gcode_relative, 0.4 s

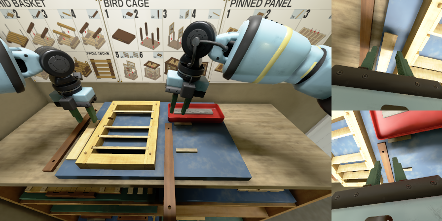R 545 -49 130, 1 17 -98, -2 -98 -17, 28. L 569 287 72, 0 0 -100, -2 -100 0, 45. Base. Head -1 40. Camera 233 -2 385, 77 -2 -64, -2 -100 0

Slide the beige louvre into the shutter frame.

T1 G91 G1 X-0.3 Y0.5 Z0.4 A-0.1 B0.1 C0.1 S27.8
T2 G91 G1 X0.0 Y-0.2 Z-9.9
